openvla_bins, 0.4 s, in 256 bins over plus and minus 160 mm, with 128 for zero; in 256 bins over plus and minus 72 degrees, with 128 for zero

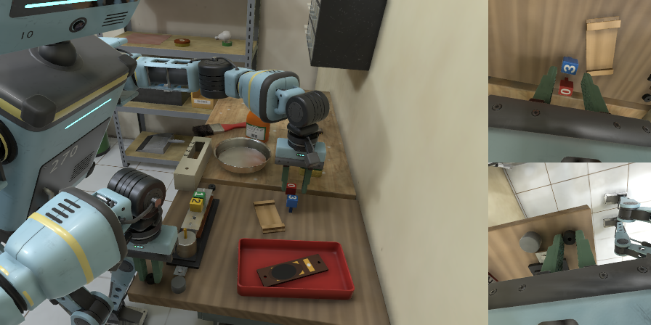R -187 224 637, -5 84 54, -99 -11 7, 20. L 125 59 795, -5 84 54, -99 -11 9, 39. Base. Camera 563, 4 -84 -55

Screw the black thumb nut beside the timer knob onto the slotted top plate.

129 116 120 128 128 128 36 128 128 128 128 128 128 89 128 128 128
